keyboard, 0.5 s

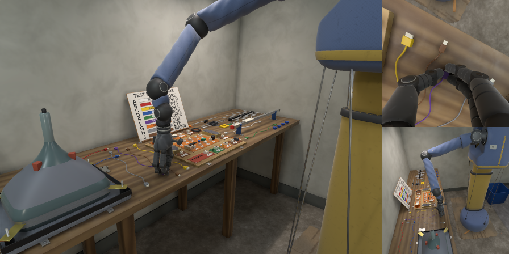R -113 490 959, 0 100 1, -36 0 -93, 5, tips 0 -16 176, 15 9 177, -15 15 178. Base. Camera 1232, 0 29 96, 100 0 0

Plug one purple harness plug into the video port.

> d7 r7 s13 x5 thumb 0 -1 2 index 0 1 2
